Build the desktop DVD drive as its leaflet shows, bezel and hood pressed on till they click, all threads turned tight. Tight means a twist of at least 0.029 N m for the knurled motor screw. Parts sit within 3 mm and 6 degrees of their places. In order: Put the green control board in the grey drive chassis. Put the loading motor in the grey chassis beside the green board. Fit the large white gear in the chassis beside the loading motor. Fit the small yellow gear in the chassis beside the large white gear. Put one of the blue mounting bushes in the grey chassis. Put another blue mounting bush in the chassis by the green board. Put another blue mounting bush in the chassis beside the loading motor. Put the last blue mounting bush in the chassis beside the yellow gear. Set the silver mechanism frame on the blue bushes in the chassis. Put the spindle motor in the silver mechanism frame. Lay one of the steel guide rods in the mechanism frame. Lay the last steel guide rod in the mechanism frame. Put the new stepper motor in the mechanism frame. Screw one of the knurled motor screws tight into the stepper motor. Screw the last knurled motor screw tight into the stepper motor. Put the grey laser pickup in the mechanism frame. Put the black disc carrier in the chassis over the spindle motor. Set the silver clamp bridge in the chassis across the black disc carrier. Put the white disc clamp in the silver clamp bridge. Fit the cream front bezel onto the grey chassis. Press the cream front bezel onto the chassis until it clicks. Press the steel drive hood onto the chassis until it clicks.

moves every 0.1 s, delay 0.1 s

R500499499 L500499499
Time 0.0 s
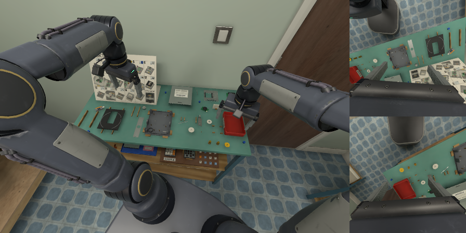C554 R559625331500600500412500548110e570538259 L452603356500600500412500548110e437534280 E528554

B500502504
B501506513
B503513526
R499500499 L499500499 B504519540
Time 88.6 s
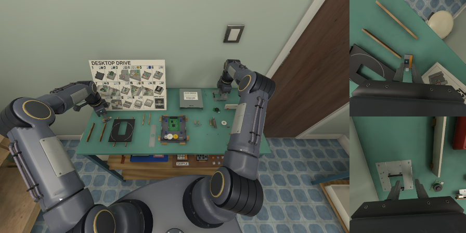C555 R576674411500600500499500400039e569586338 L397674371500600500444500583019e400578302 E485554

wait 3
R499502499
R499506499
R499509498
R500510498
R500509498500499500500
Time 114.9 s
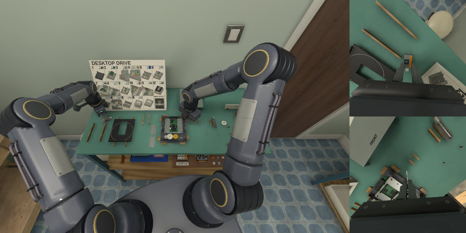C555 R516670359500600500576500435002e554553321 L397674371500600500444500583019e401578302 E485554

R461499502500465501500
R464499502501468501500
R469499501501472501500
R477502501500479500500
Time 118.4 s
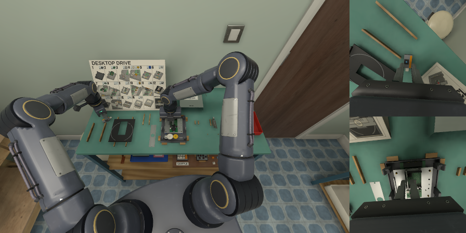C555 R494676361500600498600500500012e544565333 L397674371500600500444500583019e401578302 E485554

R509477508500512500500
R515480516499521500500
R521488522499530500500
R525496526499535500500
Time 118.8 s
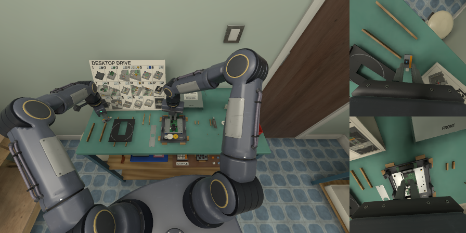C555 R498668366499600498598501478012e548561330 L397674371500600500444500583019e401578302 E485554

R526499527499536500500
R527500528499538501500
R527500528499538501500
R526499528499537501500
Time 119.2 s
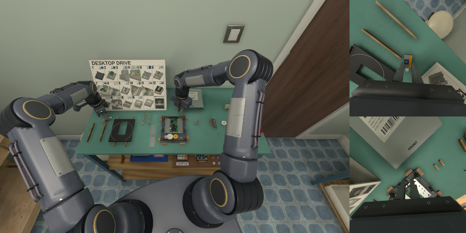C555 R510668378496600497568500427012e551562330 L397674371500600500444500583019e401578302 E485554

R525499528499537501500
R526499528500538502500
R526500528500537502500
R526500528500537501500
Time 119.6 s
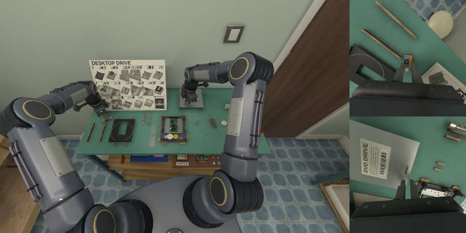C555 R521668390493600499521500402012e554565332 L397674371500600500444500583019e401578302 E485554

R526499529500538501500
R526499528500537502500
R528499529501538502500
R527499529501538501500
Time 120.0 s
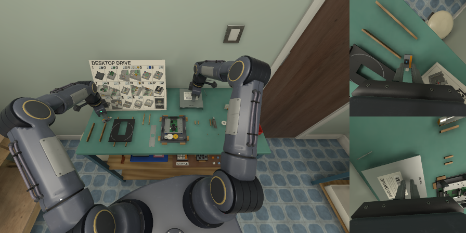C555 R530668401491600502474500404012e554568334 L397674371500600500444500583019e401578302 E485554

R526499529501537501500
R526499528501537501500
R527499528502537501500
R527499528502537501500
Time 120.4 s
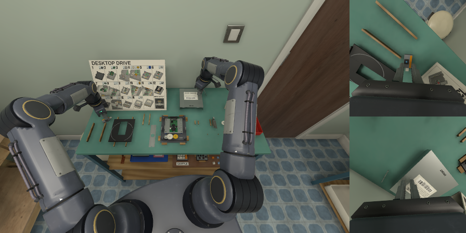C555 R543668414493599509423500436012e554576338 L397674371500600500444500583019e400578302 E485554

R526500528502536501500
R523503525502532501500
R519508520502527500500
R514513512501518500500
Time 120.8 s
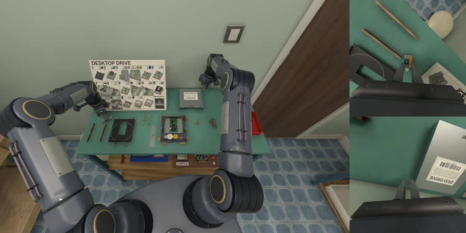C555 R553669425497599513403500477012e553586342 L397674371500600500444500583019e400578302 E485554

R506516506501509500500
R502513501
R500508499
R500502499500500500500
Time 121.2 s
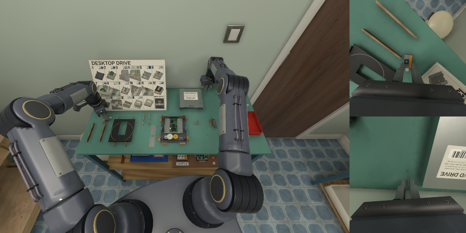C555 R555675427498599514401500485012e552591344 L397674371500600500444500583019e400578302 E485554

hold
R500499498
hold
hold
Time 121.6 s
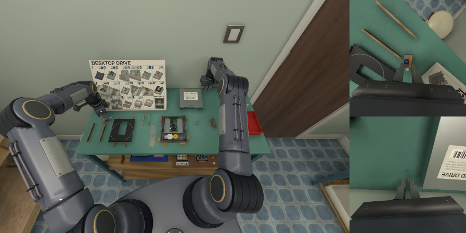C555 R555675427498599514401500485012e552592344 L397674371500600500444500583019e400578302 E485554

hold
hold
hold
hold
hold
hold
R499499498
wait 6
R500504499
R499508498
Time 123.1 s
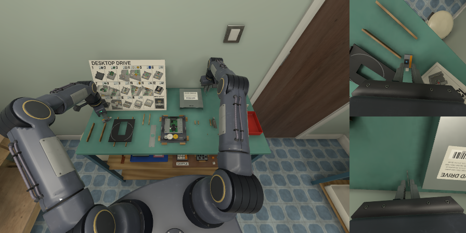C555 R554675426498599514401500485012e552591344 L397674371500600500444500583019e400578302 E485554

R499510498500501500500
R500508498
R500506499
R500503499
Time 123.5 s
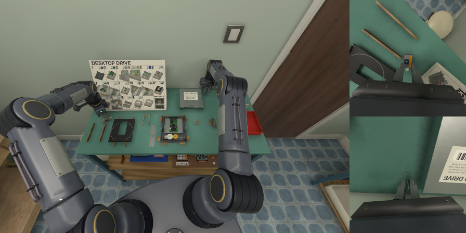C555 R554679426498599514401500486012e552594344 L397674371500600500444500583019e401578302 E485554

R500501499
R500501498
hold
hold
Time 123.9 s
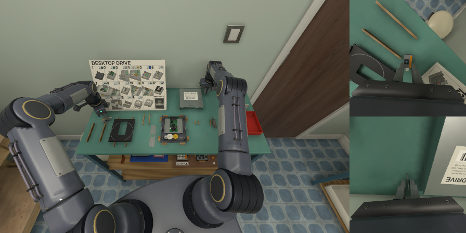C555 R554681426498599514401500486012e552594345 L397674371500600500444500583019e400578302 E485554

R500499499
hold
R500499499500500500488
hold
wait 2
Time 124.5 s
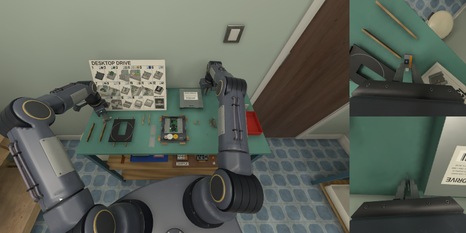C555 R554680426498599514401500486003e552595345 L397674371500600500444500583019e400578302 E485554

R500498498
R499492498
R499485498
R497478494
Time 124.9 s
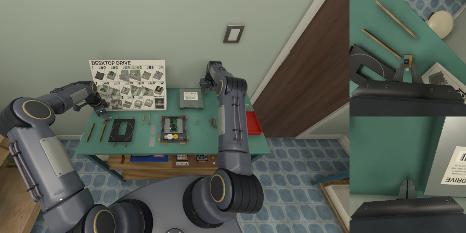C555 R554680426498599514401500486002e552594344 L397674371500600500444500583019e400578302 E485554

R494477489
R488477484500501500500
R483481478
R476487469500502500500
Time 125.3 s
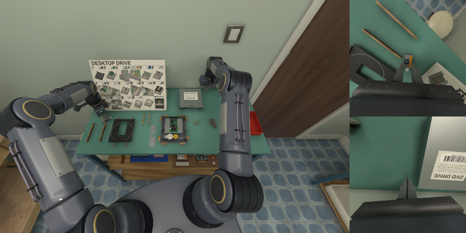C555 R551671423498599514401500487002e551584341 L397674371500600500444500583019e400578302 E485554

R471492462500503500500
R467496457500503500500
R465498455499503500500
R464499453499503500500
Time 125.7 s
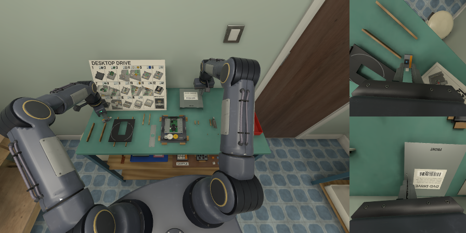C555 R540668409499599515400500490002e547568334 L397674371500600500444500583019e401578302 E485554

R465499453500503500500
R465500453500503500500
R464500454500503500500
R464499454499503500500
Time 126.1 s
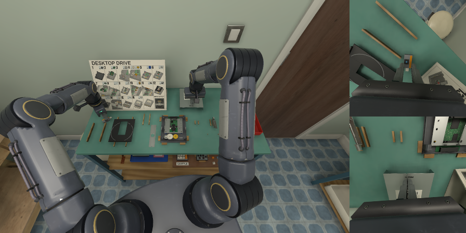C555 R525668390499599515400500494002e539556325 L397674371500600500444500583019e401578302 E485554

R465499454499503500500
R468499458
R471501463500502500500
R477502470500502500500
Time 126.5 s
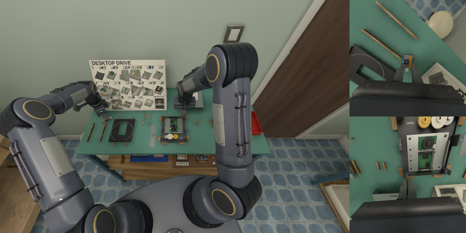C555 R509668370500599514400500498002e527548315 L397674371500600500444500583019e401578302 E485554

R483505477
R490509485
R495512492
R499509497500501501500
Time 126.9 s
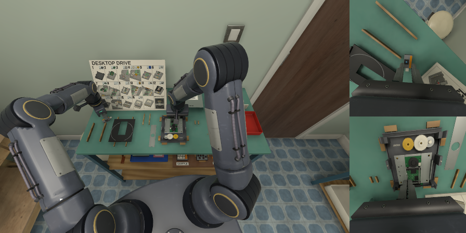C555 R502671362500599514400500500002e522548314 L397674371500600500444500583019e401578302 E485554

R500505498
hold
hold
hold
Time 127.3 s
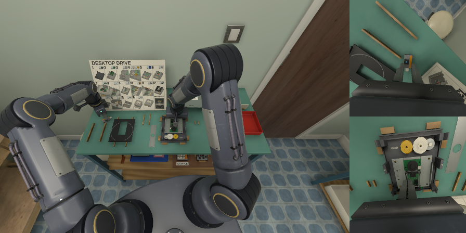C555 R502673362500599514400500501002e521549315 L397674371500600500444500583019e401578302 E485554

hold
hold
R501499501
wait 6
R501501499
R500503499
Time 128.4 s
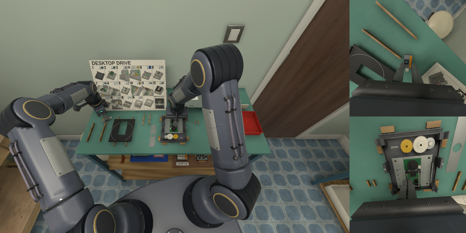C555 R502673362500599514400500501002e522549315 L397674371500600500444500583019e401578302 E485554

R500505499500499500500
R500506500
R501506500
R501506499
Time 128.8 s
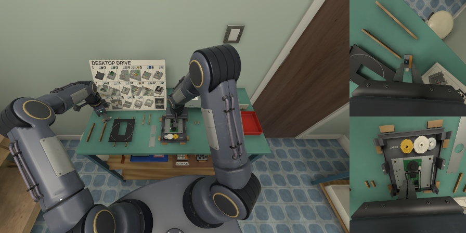C555 R502675362500599514400500500002e521551316 L397674371500600500444500583019e401578302 E485554

R501504499
R500502499
hold
hold
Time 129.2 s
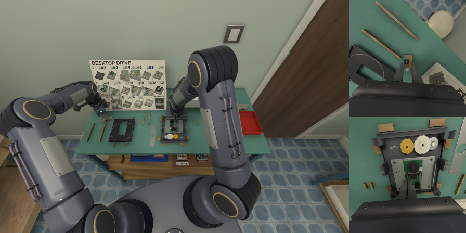C555 R502676362500599514400500500002e520551317 L397674371500600500444500583019e401578302 E485554

R501501499500500500510
hold
hold
hold
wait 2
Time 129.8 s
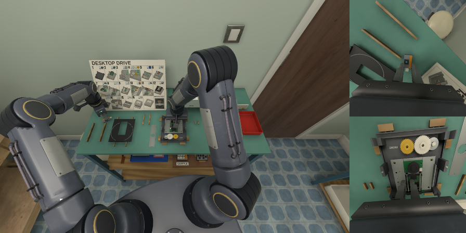C555 R502677362500599514400500500012e520552317 L397674371500600500444500583019e401578302 E485554

R500497500
R500491500
R504487500501498500500
R513486500502491500500
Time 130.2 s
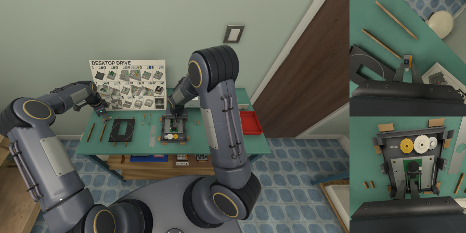C555 R502674362500599514400500499012e522550316 L397674371500600500444500583019e401578302 E485554

R524489501504482500500
R534494502505474501500
R540497503506469502500
R544497503506467503500
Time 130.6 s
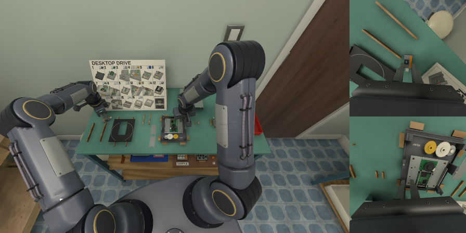C555 R515671363493598520406500466012e538547316 L397674371500600500444500583019e401578302 E485554

R544497502506466503500e570504499
R543497501506466504500e568509495
R542498501505466504500e566513491
R542498501504467505500e560516489
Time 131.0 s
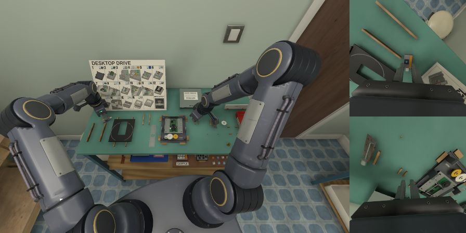C555 R530670364480596521428500431012e560548314 L397674371500600500444500583019e400578302 E485554

R543497501504466506500e556519487
R543496500504466507500
R542497499503467506500
R537498498502470506500
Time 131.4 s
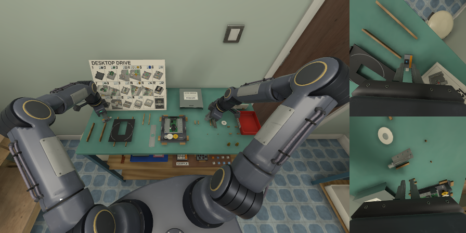C555 R547669364464592512468500405012e583555308 L397674371500600500444500583019e400578302 E485554

R531499498501475505500
R520504498500484503500
R510509499500491501500
R503508499
